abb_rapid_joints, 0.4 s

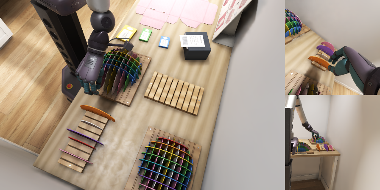R joints 6 38 -19 112 97 -27 -47, 470 -285 154, 3 -17 -98, 22 -96 17, 8, tips 15 35 124, 24 58 126, 6 59 125, -10 41 65, -21 40 59. Torso joints 742. Base. Camera 778 -460 754, -23 38 -90, 82 57 3
MoveAbsJ [5.8,38.2,-19.3,112.3,97.4,-27.3,-46.5], vmax, fine, tool0;
g_MoveTo 8.4;
Set_thumb [15.4,35.2,124.1];
Set_index [24.1,58.4,125.7];
Set_middle [6.4,58.8,125.2];
Set_ring [-9.8,40.8,65.4];
Set_little [-21.4,39.7,58.6];
Set_torso [741.8];
Set_base [0.0,0.0,0.0];

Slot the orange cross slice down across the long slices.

MoveAbsJ [8.1,51.7,-23.0,104.8,85.6,-21.1,-32.0], vmax, fine, tool0;
g_MoveTo 8.9;
Set_thumb [15.4,35.0,124.1];
Set_index [24.1,58.5,125.7];
Set_middle [6.2,59.2,125.6];
Set_ring [-9.8,39.8,66.0];
Set_little [-21.4,38.7,59.6];
Set_base [-0.1,-0.1,0.0];
